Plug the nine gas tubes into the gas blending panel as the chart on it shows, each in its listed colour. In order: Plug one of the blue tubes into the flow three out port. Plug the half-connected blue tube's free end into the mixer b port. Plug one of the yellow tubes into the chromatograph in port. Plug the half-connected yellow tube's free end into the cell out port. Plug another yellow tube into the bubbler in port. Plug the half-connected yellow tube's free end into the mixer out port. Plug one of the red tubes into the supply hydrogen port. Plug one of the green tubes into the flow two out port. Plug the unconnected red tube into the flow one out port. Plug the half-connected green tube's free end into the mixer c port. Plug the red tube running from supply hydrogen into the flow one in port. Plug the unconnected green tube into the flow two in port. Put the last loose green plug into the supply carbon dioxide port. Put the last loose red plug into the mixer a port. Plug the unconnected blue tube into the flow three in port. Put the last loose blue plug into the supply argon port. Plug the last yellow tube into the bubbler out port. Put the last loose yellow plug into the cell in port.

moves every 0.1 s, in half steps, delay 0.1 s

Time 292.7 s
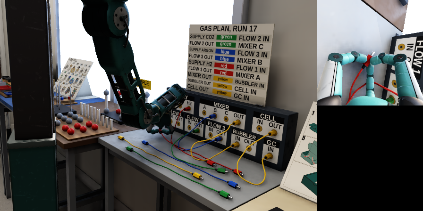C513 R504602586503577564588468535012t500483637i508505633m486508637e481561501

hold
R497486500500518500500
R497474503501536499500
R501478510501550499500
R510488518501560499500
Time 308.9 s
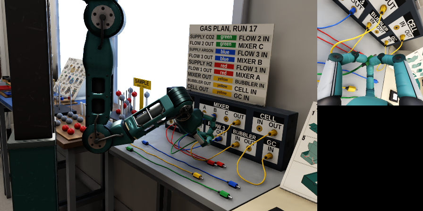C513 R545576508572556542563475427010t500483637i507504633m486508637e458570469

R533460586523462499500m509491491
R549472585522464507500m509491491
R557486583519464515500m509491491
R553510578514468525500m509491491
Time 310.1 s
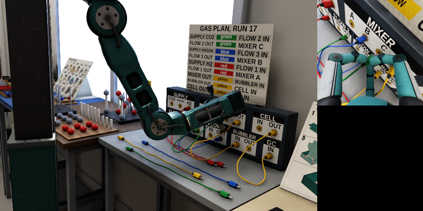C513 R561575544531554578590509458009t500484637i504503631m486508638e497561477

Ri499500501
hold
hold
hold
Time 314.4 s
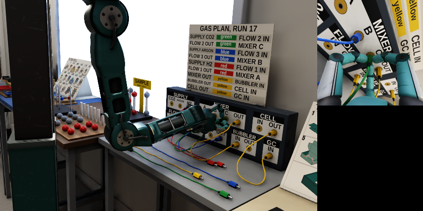C513 R566576546578508562556446437014t500484637i512507637m486508637e470570473

Rt500500499i500500499m502499499
Rt500509495i492495493m511493493
Rt500514491i485492487m518489487
Rt500514491i484491487m518489486
hold
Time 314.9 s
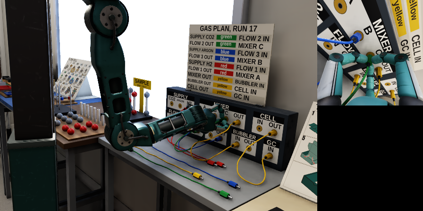C513 R566576546578508562556446437012t500485636i511506635m487508636e470570473

R501500501
R504502504i484491486m518489485
R505502506t500513490i483490485m519489484
R509502508t500515489i481489483m521488481
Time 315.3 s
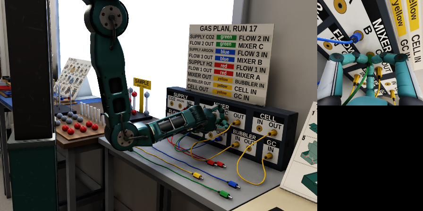C513 R566576546578508562556446437012t500485636i511506636m487508637e471570473

R512502511501500499500t500517487i479488480m523486478
R516502515i478488479m524486477
R519502515
R520502517t500517487
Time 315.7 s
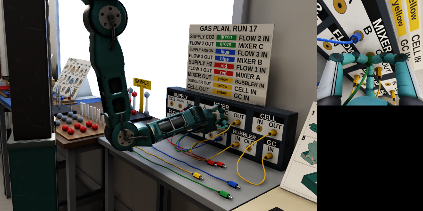C513 R566576546578508562556446437012t500485636i511506635m487508636e472569474

R520502517
R519502515t500514490i483490486m519489484
R515502511t500505497i493496496m507496496
R511502509t500499500i500500501m500500501
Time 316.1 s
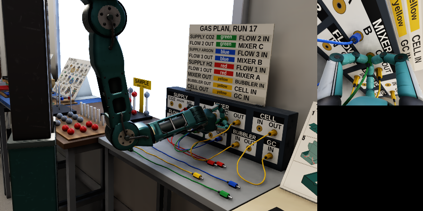C513 R566576547578508562556446437012t500485636i511506634m487508636e472569474

R508502506t500498500i501500500m499501500
R507502505t500498500i502501500m498501500
R503500503t500497500i502501500m498501500
R500500500t500494500i507504500m495503500
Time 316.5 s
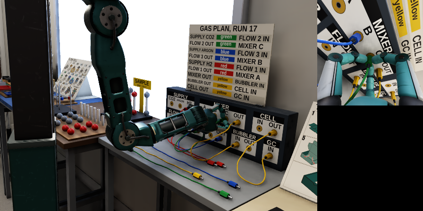C513 R567576547578508562556446437016t500483636i512507635m485509636e472569474

Ri509505501m494503500
Ri507504501
Rt500499501
Ri501500501
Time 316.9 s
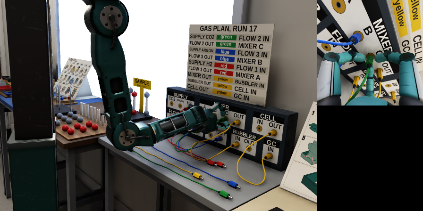C513 R567576547578508562556446437030t500477636i520511635m480512636e472569474

Rt500503501i499499501m502499501
R497500497t500503499i499499499m502499499
R495498494t500506497i494496496m507496496
R493498495499500501500t500500499i499500500m501499500
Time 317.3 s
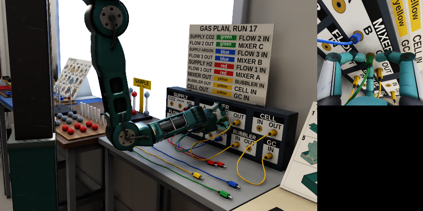C513 R566576547578508562556446437025t500480636i518511635m482511635e471570473

Rt500503498i495497498m505497498
Rt500498502i501501503m499501503
Rt500501500i498499500m502499499
Rt500500502i500500502m500500502
Rt500504501i497498501m503498501
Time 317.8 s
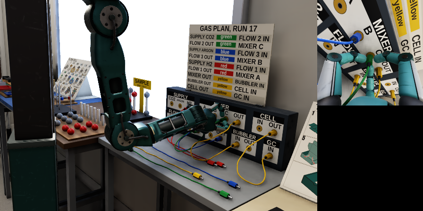C513 R566576546578508562556446437020t500481636i516509635m484509635e471570473

Rt500504501i497498501
Rt500505500i496498500m504498500
Rt500499500i496497500m500500499
R501500499i496497500m499500499
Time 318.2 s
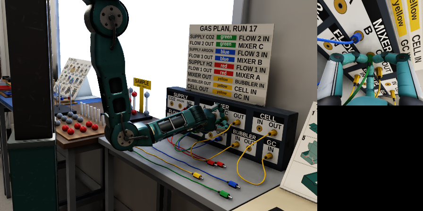C513 R566576546578508562556446437015t500484637i512507637m486508637e471570473

Rt500504498i496498498m505497497
Rt500512492i489494490m514492490
Rt500516489i485491485m519489485
Rt500514490m517490486
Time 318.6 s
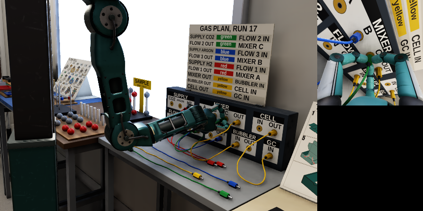C513 R566576546578508562556446437012t500485636i511506636m487508636e471570473

Rm517490487
R501502501
R504502504
R505500506499500501500t500514490i484490485m518489486
R509500508498500504500t500516488i482489482m520488483
R513500512498500504500t500517487i480488480m522487481
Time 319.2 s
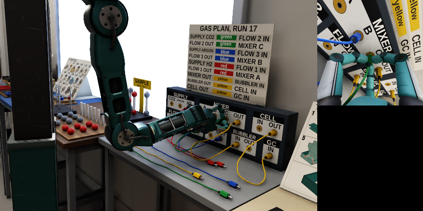C513 R566576546578509562556446437012t500485636i511506636m487508636e471570474

R518500514497502503500t500518486i479488479m523486479
R519500515m523486480
R519500515499500501500m523486480
hold
